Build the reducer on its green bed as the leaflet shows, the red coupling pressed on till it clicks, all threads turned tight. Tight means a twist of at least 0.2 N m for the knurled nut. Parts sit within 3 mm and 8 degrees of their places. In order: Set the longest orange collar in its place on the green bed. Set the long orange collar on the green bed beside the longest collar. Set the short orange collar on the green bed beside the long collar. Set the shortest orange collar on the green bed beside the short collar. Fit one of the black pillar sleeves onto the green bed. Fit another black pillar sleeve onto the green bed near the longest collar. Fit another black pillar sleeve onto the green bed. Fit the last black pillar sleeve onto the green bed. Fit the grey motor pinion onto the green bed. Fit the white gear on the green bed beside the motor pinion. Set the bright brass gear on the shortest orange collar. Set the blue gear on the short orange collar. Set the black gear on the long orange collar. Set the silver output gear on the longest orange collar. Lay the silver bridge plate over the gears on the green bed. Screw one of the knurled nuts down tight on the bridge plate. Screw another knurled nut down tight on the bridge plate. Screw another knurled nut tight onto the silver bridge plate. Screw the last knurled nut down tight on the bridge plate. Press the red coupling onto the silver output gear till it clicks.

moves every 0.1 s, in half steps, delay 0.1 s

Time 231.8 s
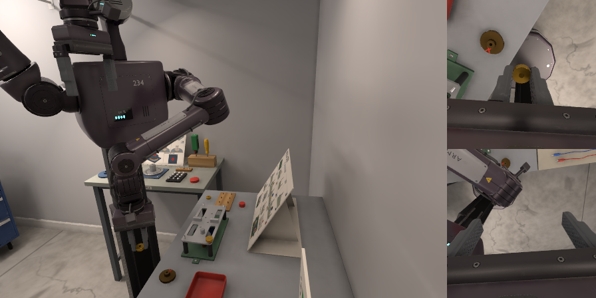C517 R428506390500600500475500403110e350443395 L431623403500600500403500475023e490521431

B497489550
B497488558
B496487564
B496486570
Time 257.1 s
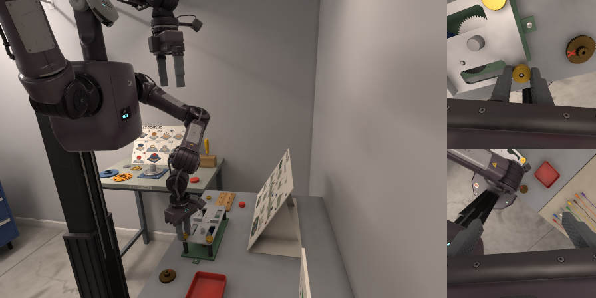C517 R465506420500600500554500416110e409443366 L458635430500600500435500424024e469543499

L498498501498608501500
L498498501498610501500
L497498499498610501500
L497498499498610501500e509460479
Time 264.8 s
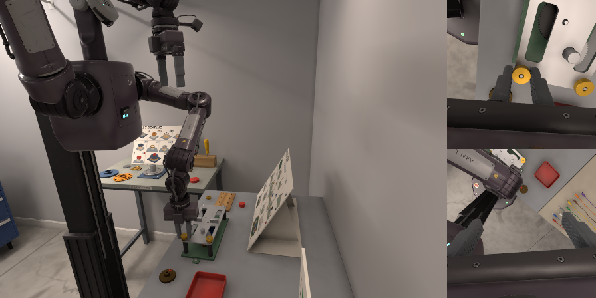C517 R465506419500600500554500416110e410443366 L458636430500600500600500496024e473528491

hold
hold
hold
L497498503498510501500
L497498503498526501500e501498504
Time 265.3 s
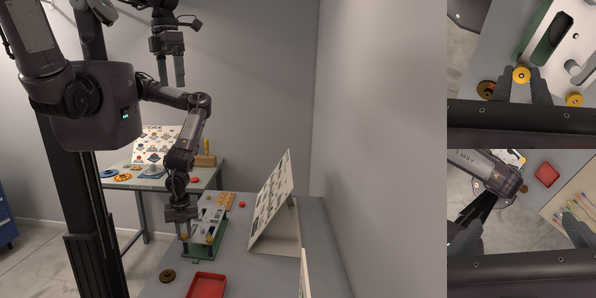C517 R465506419500600500554500416110e409443366 L458636430500600500598500519023e473528491

L499498503500536500500e500506504
L499498503500536500500
L498498501500526500500
hold
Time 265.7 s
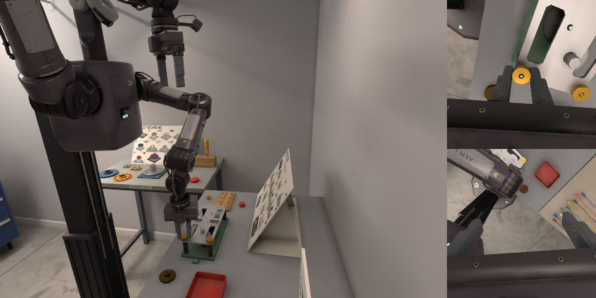C517 R465506420500600500554500416110e410443366 L458636430500600500600500499024e473529492

hold
L498498501498504501510
hold
hold
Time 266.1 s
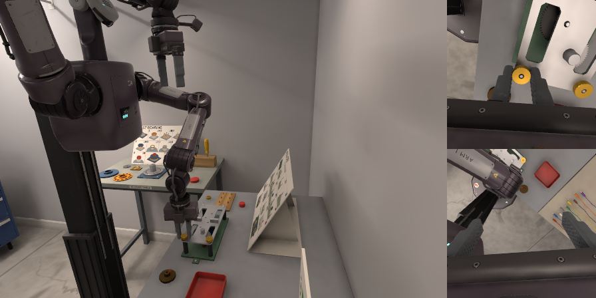C517 R465506419500600500554500416110e409443366 L458636430500600500600500495024e473528492

hold
hold
hold
hold
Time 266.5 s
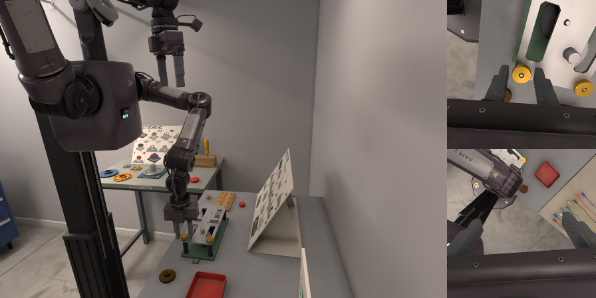C517 R465506419500600500554500416110e409443366 L458636430500600500600500494034e473528492

hold
hold
L498466505499496498500
L499438509499490498505
L500446515500480500500
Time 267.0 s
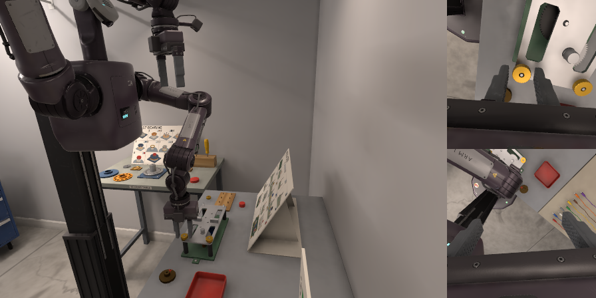C517 R465506419500600500554500416110e410443366 L458635430500600500600500494034e474527493

L500468522501470502500
L502484525500464500500
L502494527500462500500
L502500527500462500500
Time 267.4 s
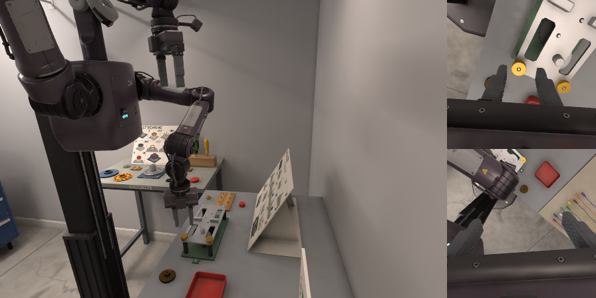C517 R465506419500600500554500416110e410443366 L459625434500600499599500516039e476524499

L502500525500464500500
L501502523500464500500
L501502523500464500500
L502502527502462499500
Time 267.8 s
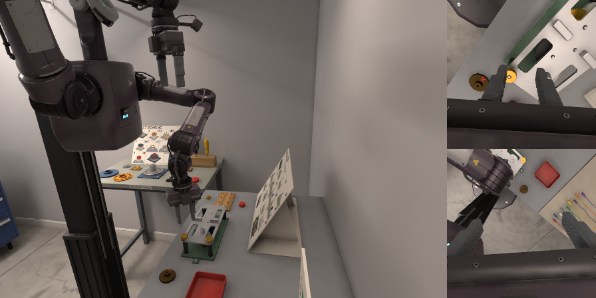C517 R465506419500600500554500416110e409443366 L460625439500600499590501543039e477526505

L502502527502462499500
L502502525500464500500
L502502525499464498500
L502502525499464498500
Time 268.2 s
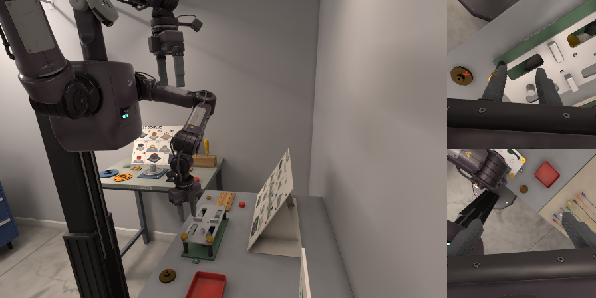C517 R465506419500600500554500416110e409443366 L461625444500600500577500564039e477529511

L502502525500464500500
L502502525500464500500
L502502525500464500500
L502502525500462500500
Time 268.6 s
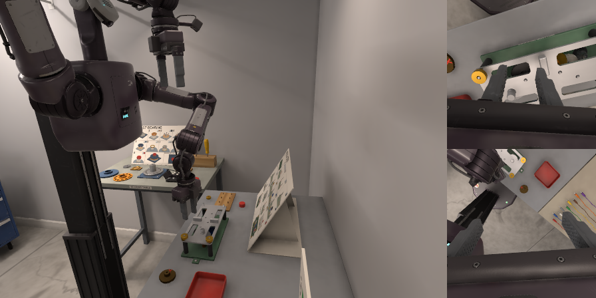C517 R465506420500600500554500416110e409443366 L462626450501600500553500585039e476531517

L502502525500462500500
L501502523500464500500
L502502525500464500500
L502502525500464500500
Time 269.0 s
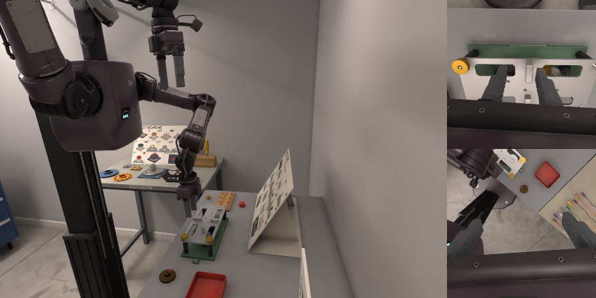C517 R465506420500600500554500416110e409443366 L462627455500600500526500597039e475533523

L502502525500464500500
L502502525500464500500
L502502525499462498500e500488522
L503500523499462498500e505478513
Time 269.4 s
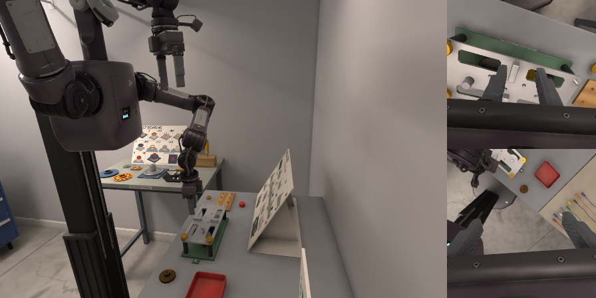C517 R465506420500600500554500416110e409443366 L463627460500600500498500600039e473534529

L503500523500464500500e500488517
L502502525500464500500
L502502525500464500500
L501502523500464500500
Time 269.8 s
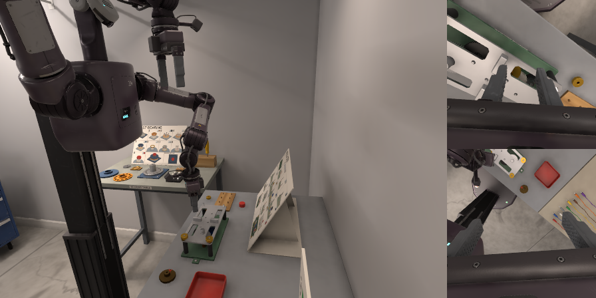C517 R465506420500600500554500416110e409443366 L464628466501600500470501595039e473532534

L501502523500464500500
L502502525500464500500
L503502524500462500500
L503502524500462500500
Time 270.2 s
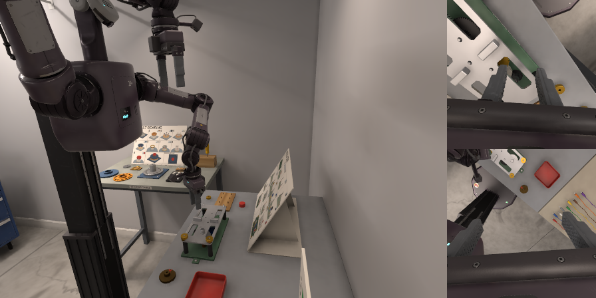C517 R465506420500600500554500416110e409443366 L465629471501600500444501583039e471533540

L501502523500464500500
L501502523500464500500
L501502523500464500500
L501502523500464500500
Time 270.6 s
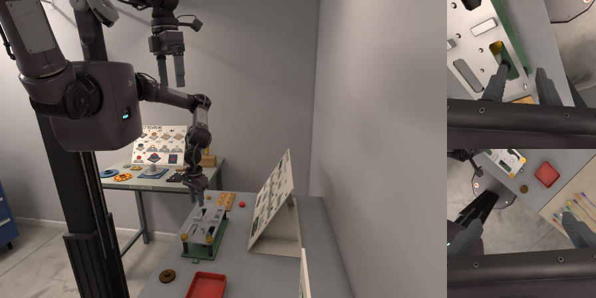C517 R465506420500600500554500416110e409443366 L466629476501600500423501564039e468534545

L501502523500464500500
L503502524500462500500e490496517
L503502523500464500500
L503502523500464500500
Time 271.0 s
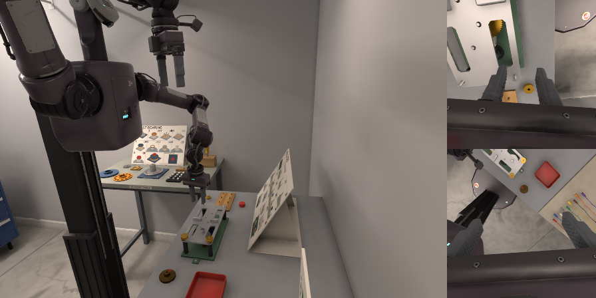C517 R465506420500600500554500416110e409443366 L467630481500600500408500539039e465534550

L501502523500462500500
L503502523500462500500
L501502523500464500500
L501502523500464500500
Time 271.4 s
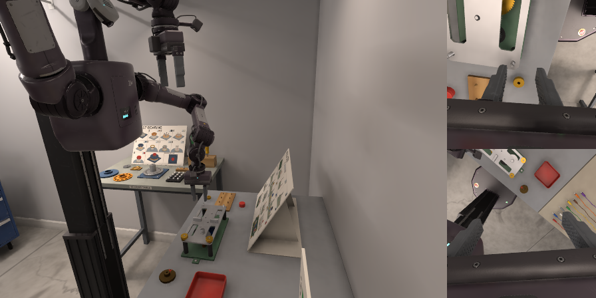C517 R465506420500600500554500416110e409443366 L468631486500600500401500511039e462535555

L503502524500464500500
L501502523500464500500
L501502523500464500500
L503500523502464499500
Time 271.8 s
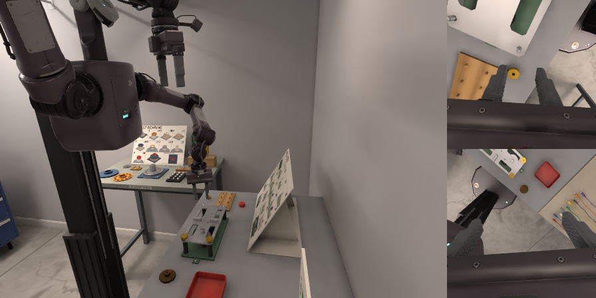C517 R465506420500600500554500416110e409443366 L468631492500600500401500483039e458535560

L503500523502464499500
L501504523500462500500
L500506522499462498500e487494516
L503508523499464498500
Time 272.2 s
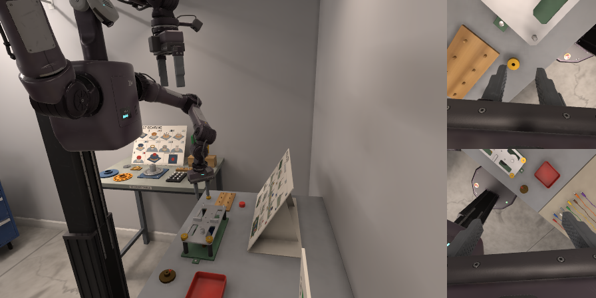C517 R465506420500600500554500416110e409443366 L469632497500600500410500456039e454535564

L503512523500464500500
L501528523500464500500e480516510
L501544519500470500500
L501552513500482500500
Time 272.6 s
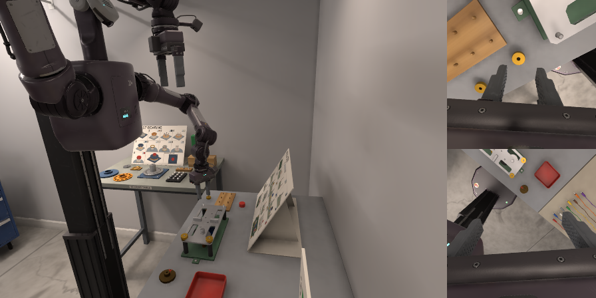C517 R465506420500600500554500416110e409443366 L470636502500600500426500433039e451535567

L499548503
L497528499
L497508499
hold
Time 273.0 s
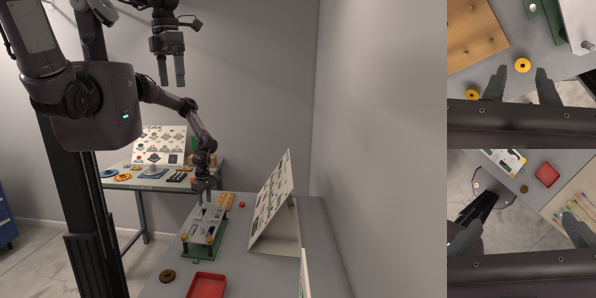C517 R465506420500600500554500416110e409443366 L470645504500600500432500427039e449539566

hold
hold
hold
L499498496
hold
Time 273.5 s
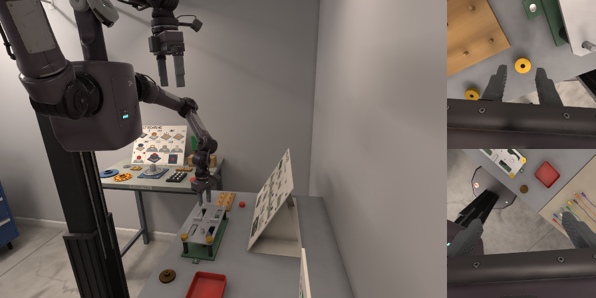C517 R465506420500600500554500416110e409443366 L470646504500600500432500427039e449539566

hold
hold
L497516499
L496532500
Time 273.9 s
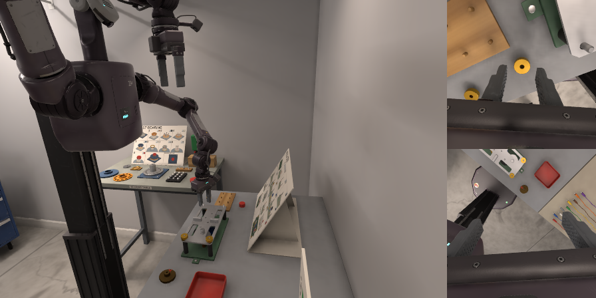C517 R465506420500600500554500416110e409443366 L471646503500600500432500427039e449540566

L496534500
L498526501
L498514501
L497504499
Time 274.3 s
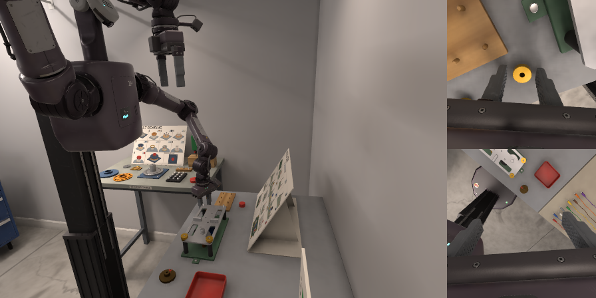C517 R465506420500600500554500416110e409443366 L470652504500600500432500427039e449543564

hold
L497498499500500500461
hold
hold
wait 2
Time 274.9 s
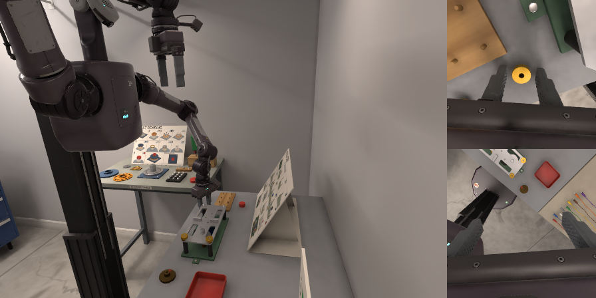C517 R465506420500600500554500416110e409443366 L470653504500600500432500427039e449543564

hold
hold
hold
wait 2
L498470501
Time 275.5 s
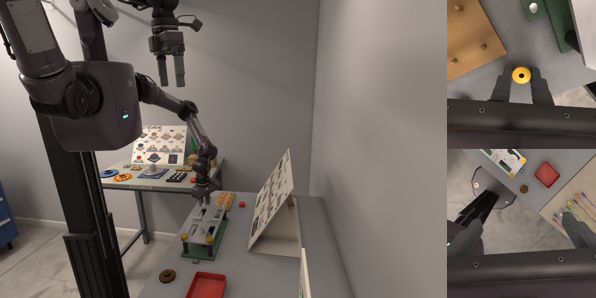C517 R465506420500600500554500416110e409443366 L470653504500600500432500427024e449543564

L499438496500496500500
L500424485500488500500
L500426472500478500500e517482495
L498442462500472500500
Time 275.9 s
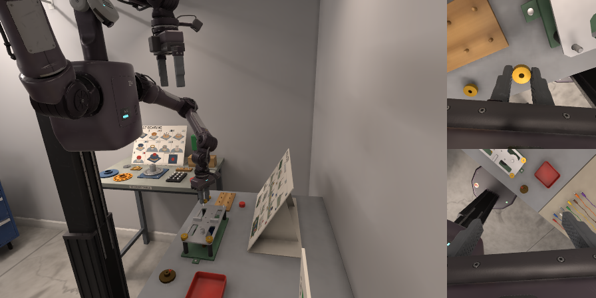C517 R465506420500600500554500416110e409443366 L470642502500600500435500424024e449539566

L500460457500468500500
L500470457500466500500
L500474457500466500500
L499476460500468500500e531498464
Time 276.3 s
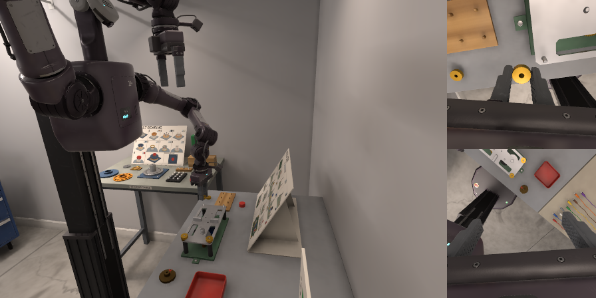C517 R465506420500600500554500416110e409443366 L471632492501600500457500410024e454539562

L499478461500470500500e535488464
L500492472500478500500
L498508484500486500500
L497510493
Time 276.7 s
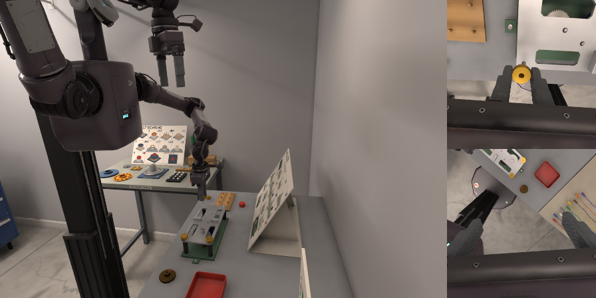C517 R465506420500600500554500416110e409443366 L471629485500600500476500403024e459539555

hold
L498498501500500500500
hold
hold
L498504501
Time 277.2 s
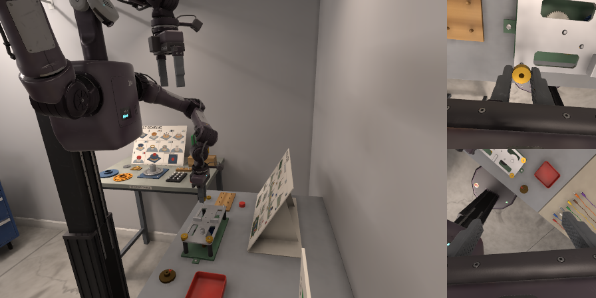C517 R465506420500600500554500416110e409443366 L471630485500600500478500403024e460540554

L498508501
L498510501
L497510499
L497510499
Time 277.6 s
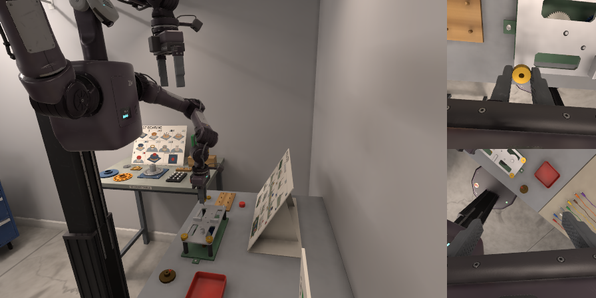C517 R465506420500600500554500416110e409443366 L471631485500600500477500403024e459540554

L498508501
L498504501
hold
hold
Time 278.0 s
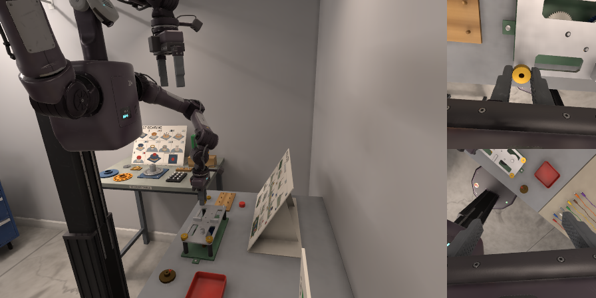C517 R465506420500600500554500416110e409443366 L471633485500600500478500403024e459541554

L500502500500500500504
L500506500500502500500
L498506501500510500500
L498504501500522500500
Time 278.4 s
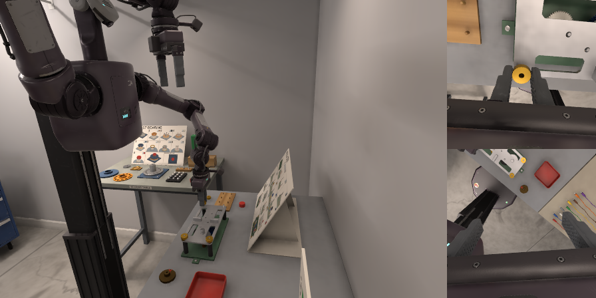C517 R465506420500600500554500416110e409443366 L471634485500600500476500403024e459541554

L500500500500532500500
L500500500500542500500
L500500500500568500500e513484495
L500500500500594500500
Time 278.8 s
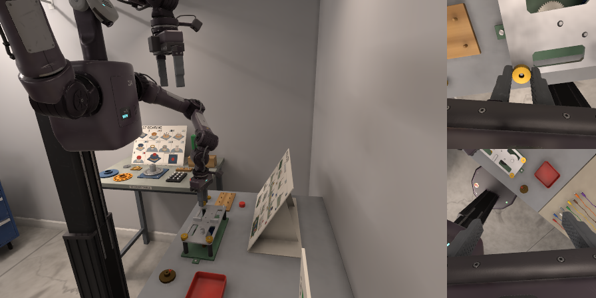C517 R465506420500600500554500416110e410443366 L471635485500600500449500414025e460541554

L500500500500606500500
L500500500499610498500
L500500500499610498500e518476491
L500500500500610500500
